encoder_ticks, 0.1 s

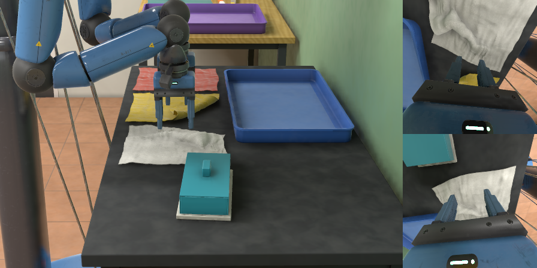R joints -13 -18 128 0 -109 -77, 311 -164 99, 2 0 -100, -100 1 -2, 63. L joints -44 -4 117 0 -111 133, 315 -8 104, 2 -2 -100, -100 1 -2, 38. Torso joints 741. Base. Camera 330 -1644 673, 3 93 -38, 100 -3 1
1905,1841,3507,2047,807,1175,63,1552,2000,3374,2048,787,3564,38,741,0,0,2048

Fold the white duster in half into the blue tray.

1902,1829,3441,2049,880,1173,38,1553,1982,3315,2047,855,3567,38,741,0,0,2048
